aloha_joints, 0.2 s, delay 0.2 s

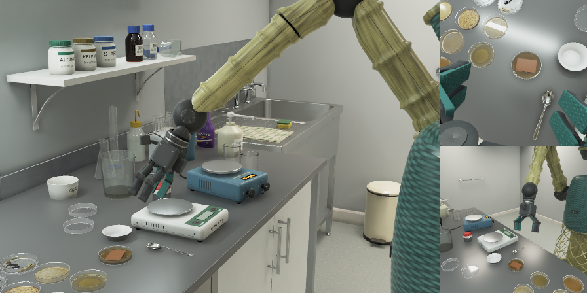R joints 147 1 22 103 -4 -19 12, 803 33 180, 38 31 -87, 17 -95 -26, 112. Torso joints 617. Camera 57 1207 671, 41 -88 -25, -91 -42 1
[2.562, 0.017, 0.384, 1.796, -0.071, -0.329, 0.205, 1.00, 0.617]

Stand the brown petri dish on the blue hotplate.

[2.561, -0.065, 0.349, 1.770, -0.125, -0.393, 0.171, 1.00, 0.617]
